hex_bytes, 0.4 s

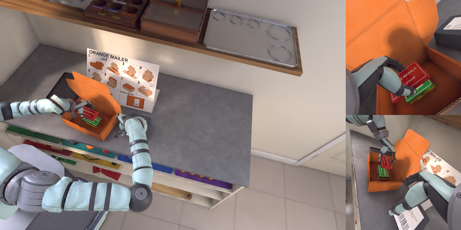R -177 938 517, -27 96 -1, -37 -9 92, 75, tips 13 -4 105, 17 83 106, 3 84 105. L -369 1002 628, 19 98 -8, -40 1 -91, 52, tips 14 -7 105, 18 -71 105, 4 -72 105. Base. Camera 1967, 8 84 54, 100 -9 0

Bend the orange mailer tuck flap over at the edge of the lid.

793AC55B943ABE46AA4438038688107FF7C28098007E98007757B5AB6800800800894800800800800800800800800800800800800
